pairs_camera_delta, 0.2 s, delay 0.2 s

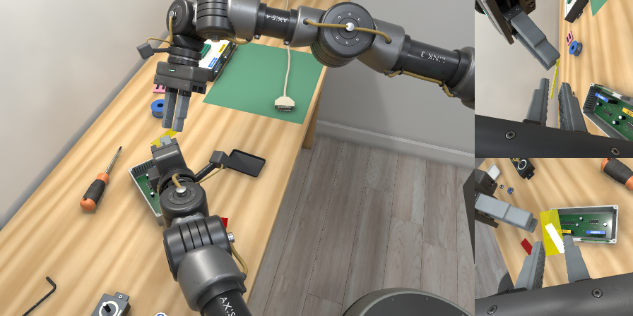R -134 -70 822, -20 97 16, -74 -25 63, 24. L -137 -23 784, -27 -52 81, 23 78 58, 14. Camera 747, -1 -67 -75

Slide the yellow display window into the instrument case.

R: position x=+0 y=-1 z=+1 rotation rx=-0.1 ry=+0.0 rz=+0.0 grip=-2 | L: position x=-6 y=-12 z=+18 rotation rx=+0.4 ry=+0.8 rz=+0.0
